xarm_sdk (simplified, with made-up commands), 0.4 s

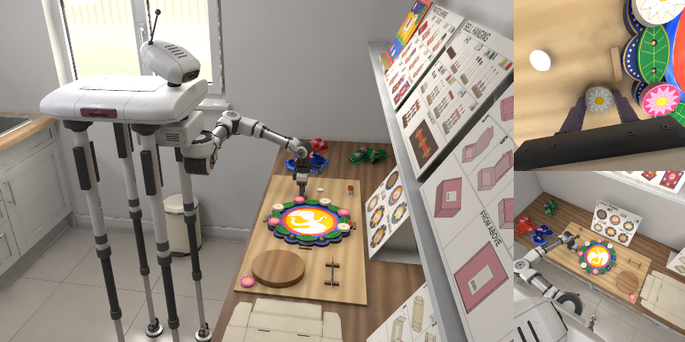R 623 309 26, 0 0 -100, 1 -100 0, 49. Base. Camera 774 -1497 1005, -18 89 -43, 98 19 -2
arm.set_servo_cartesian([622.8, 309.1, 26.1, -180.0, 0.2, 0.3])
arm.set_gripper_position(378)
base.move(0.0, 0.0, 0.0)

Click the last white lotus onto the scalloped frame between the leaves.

arm.set_servo_cartesian([622.9, 301.9, 52.2, -179.9, 0.2, 0.3])
arm.set_gripper_position(303)
base.move(0.0, 0.2, 0.0)
